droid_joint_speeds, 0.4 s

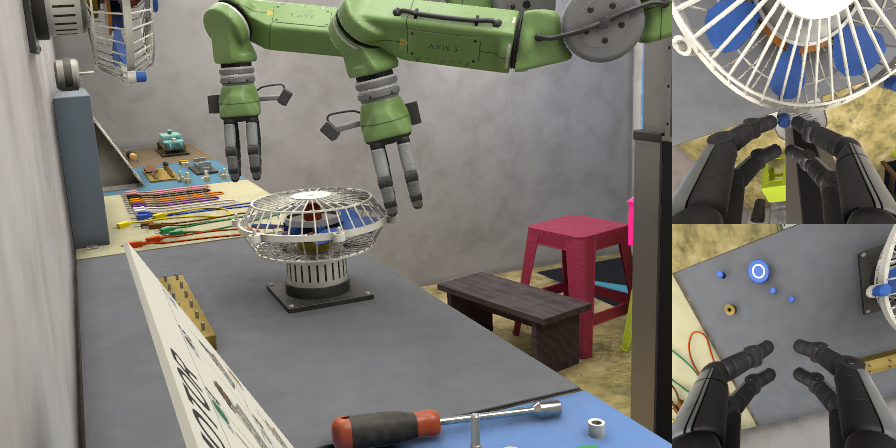R joints 17 12 64 23 137 123 46, 573 -349 159, 0 0 -100, 27 96 0, 21, tips 18 -18 146, 18 18 146, -18 18 146, -18 -18 147. L joints -34 -10 75 36 126 143 -134, 414 -34 138, -16 6 -98, -37 -93 0, 15, tips 18 15 147, 18 -15 147, -18 -10 145, -18 9 145. Torso joints 803. Base. Camera 836 970 355, -30 -93 -22, -95 32 -7

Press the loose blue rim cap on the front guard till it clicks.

[0.00, 0.00, 0.00, 0.00, 0.00, 0.00, 0.00, 0.84, 0.000, 0.000, 0.000, 0.000, 0.000, 0.000, 0.000, 0.000, 0.000, 0.000, 0.000, 0.000, 0.00, 0.00, 0.00, 0.00, 0.00, 0.00, 0.00, 0.83, 0.000, 0.005, -0.002, 0.000, -0.003, 0.000, 0.000, -0.013, 0.004, 0.000, 0.020, 0.005, 0.000, 0.000, 0.000, 0.000]
